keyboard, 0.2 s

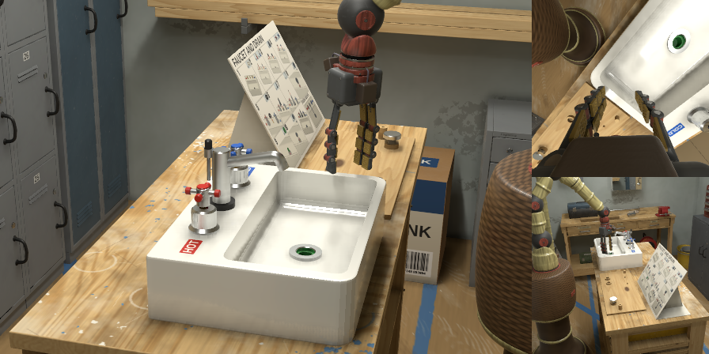R 165 591 1568, -3 100 3, -86 -1 -52, 61. Base. Camera 1606, 1 37 93, 100 -2 0

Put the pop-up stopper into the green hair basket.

> d15 r4 w44 e2 z2
